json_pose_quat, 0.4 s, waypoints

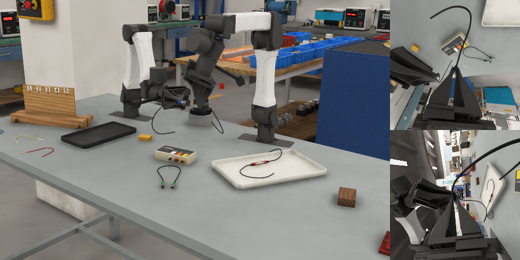R 356 108 186, 37 93 6, 10 3 -99, 9. L 356 186 189, 21 -38 -90, 80 60 -7, 9. Camera 1588 839 564, -83 -45 -31, -48 88 1
{"right": {"position": [0.356, 0.108, 0.186], "rotation": [0.709, -0.677, 0.101, -0.169], "gripper": 0.009}, "left": {"position": [0.356, 0.186, 0.189], "rotation": [0.183, 0.429, 0.875, -0.130], "gripper": 0.009}}

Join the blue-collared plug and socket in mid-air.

{"right": {"position": [0.353, 0.108, 0.189], "rotation": [0.711, -0.677, 0.078, -0.175], "gripper": 0.000}, "left": {"position": [0.354, 0.187, 0.188], "rotation": [0.181, 0.432, 0.874, -0.132], "gripper": 0.000}}
